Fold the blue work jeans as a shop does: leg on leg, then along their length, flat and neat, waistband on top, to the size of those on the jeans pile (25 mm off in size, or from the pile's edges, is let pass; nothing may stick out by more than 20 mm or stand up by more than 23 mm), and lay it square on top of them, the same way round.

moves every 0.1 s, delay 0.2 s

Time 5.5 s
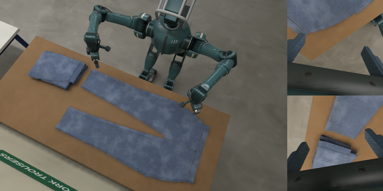C571 R420729394486599502518505402110e425701463 L572734317512599503476500597110e616690370

R483497503500508502500 L506504501501482499500
R483497503500508502500 L506503501500482499500
R483497503500508501500 L506504502500482499500
R483497503500507501500 L506504502501482499500
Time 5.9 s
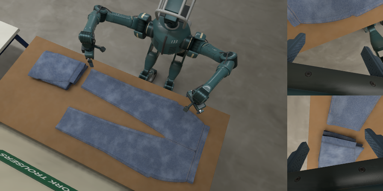C571 R413727395485599503505504400110e425701463 L575735317512599507451500587110e618692369

R484497502499507501500 L506504501501482499500
R483496503499508502500 L506504501501482499500
R483496503500508502500 L505503502501483499500e506506498
R483497503500508501500 L505503502501483499500e507507497
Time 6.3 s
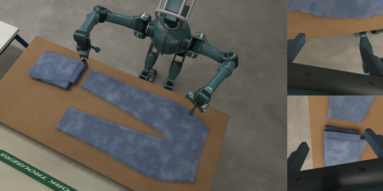C571 R405726396484599504494503400110e426701462 L577737318512599511430500571110e619692369

R483497503500508501500 L506504501501482500500
R483497503499508502500 L506504501501482500500
R484496503499508502500 L506503501501482499500
R483496503500508501500 L505503501501482499500
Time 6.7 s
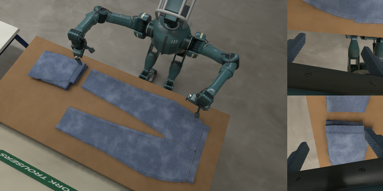C571 R398725397483598506482503402110e426701461 L580738319509598515414500551110e621694369

R483497503500508501500 L505503502501482500500e508506499
R483497503500507502500 L505504502501482500500e509508499
R483497503500507502500 L505504501501482500500
R483497502499508501500 L505503501501483500500
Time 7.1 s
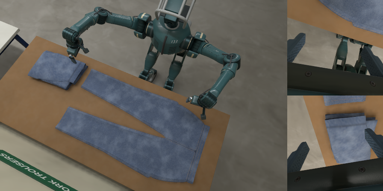C571 R391723398482598507471502404110e427700458 L582740319505598519404500526110e624696369

R484497503499508501500 L505503501501483500500
R488497502500506502500 L504503501501487500500e507505500
hold
L500501500500498499500
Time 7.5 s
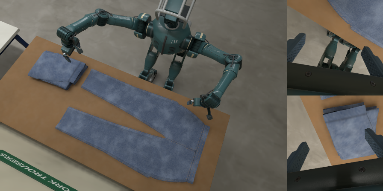C571 R384722399482598508461500408110e428700454 L584741320500598521400500501110e627697369

R500500500
L500500500500500500500
hold
L500500500 B504499500
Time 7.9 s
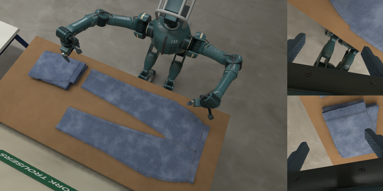C571 R383722399481598509459500409110e429700453 L584742320500598521400501498110e628698369

B513496500
B526491500
B539487500
B550484500
